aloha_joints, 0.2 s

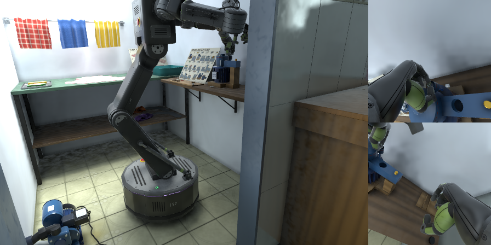R joints 63 50 -54 123 52 -89 52, 473 -185 1037, 1 0 -100, 99 14 1, 23, tips 17 21 106, 17 73 107, 6 44 74, -10 40 66, -21 39 60. L joints 89 19 -99 86 53 -86 99, 581 84 967, -1 1 -100, -88 -47 0, 1, tips 18 -34 106, 19 -58 107, 6 -43 68, -10 -40 60, -21 -40 55. Torso joints 459. Base. Camera -329 -1296 1027, 35 88 -32, 93 -38 -3
[1.555, 0.334, -1.719, 1.494, 0.921, -1.506, 1.723, 0.01, 0.018, -0.034, 0.106, 0.019, -0.058, 0.107, 0.006, -0.043, 0.068, -0.010, -0.040, 0.060, -0.021, -0.040, 0.055, 1.096, 0.881, -0.939, 2.144, 0.906, -1.558, 0.909, 0.24, 0.017, 0.021, 0.106, 0.017, 0.073, 0.107, 0.006, 0.044, 0.074, -0.010, 0.040, 0.066, -0.021, 0.039, 0.060, 0.459, 0.000, 0.000, 0.000]

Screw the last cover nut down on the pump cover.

[1.582, 0.495, -1.743, 1.610, 0.946, -1.149, 1.271, 0.00, 0.018, -0.041, 0.103, 0.020, -0.051, 0.104, 0.006, -0.043, 0.066, -0.010, -0.041, 0.058, -0.021, -0.040, 0.053, 1.104, 0.880, -0.935, 2.144, 0.915, -1.565, 0.908, 0.25, 0.017, 0.020, 0.106, 0.017, 0.074, 0.108, 0.006, 0.044, 0.074, -0.010, 0.040, 0.066, -0.021, 0.039, 0.060, 0.454, 0.000, 0.000, 0.000]
